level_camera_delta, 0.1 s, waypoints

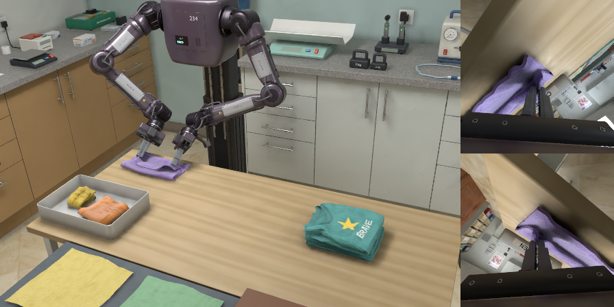R -416 950 1790, -40 54 -74, 83 55 -5, 3. L -268 948 1699, -41 52 -75, 38 -65 -66, 4. Base. Camera 985, -2 47 88, 100 5 0

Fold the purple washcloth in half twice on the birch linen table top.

R500506505497500502501 L502507504498500501499 B499500500
